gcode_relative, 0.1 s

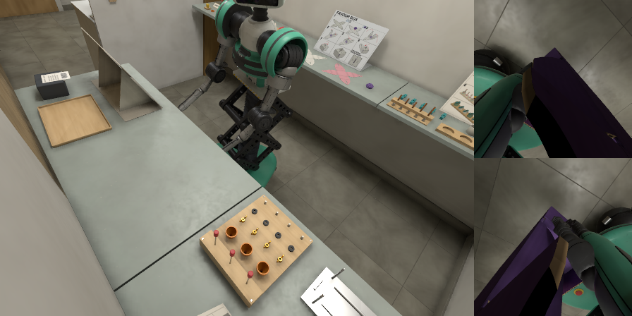R 397 -76 500, 0 93 -38, 1 -38 -93, 30, tips 56 104 74, 27 144 96, 4 154 102, -18 145 97, -40 123 85. L 397 64 500, -4 -93 -37, -2 -37 93, 30, tips 55 -104 75, 27 -143 97, 4 -153 102, -18 -145 97, -40 -123 85. Base. Camera 765 918 1574, -42 -54 -73, -85 52 11

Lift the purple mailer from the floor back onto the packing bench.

T1 G91 G1 X0.0 Y0.0 Z0.0 A0.0 B0.0 C0.0 S15.2
T2 G91 G1 X0.0 Y0.0 Z0.0 A0.0 B0.0 C0.0 S14.1
M100 (base) -0.6 1.4 0.1
